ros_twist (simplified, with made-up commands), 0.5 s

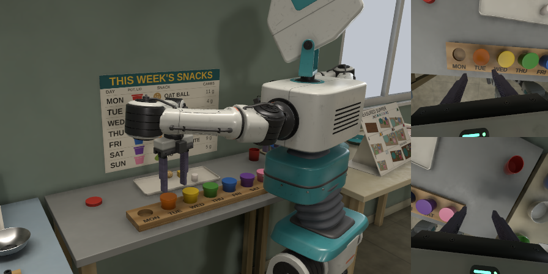R 361 -279 128, 0 0 -100, 0 -100 0, 75. L 360 281 126, 0 0 -100, 0 -100 0, 72. Base. Camera -470 998 633, 66 -69 -30, -72 -70 2

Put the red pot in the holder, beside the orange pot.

right_twist: {linear: {x: -0.002, y: -0.002, z: 0.000}, angular: {x: 0.00, y: 0.00, z: 0.00}}
right_gripper: {position: 0.075}
left_twist: {linear: {x: 0.001, y: -0.002, z: -0.001}, angular: {x: 0.00, y: 0.00, z: 0.00}}
left_gripper: {position: 0.072}
cmd_vel: {linear: {x: -0.019, y: 0.003}, angular: {z: -0.486}}
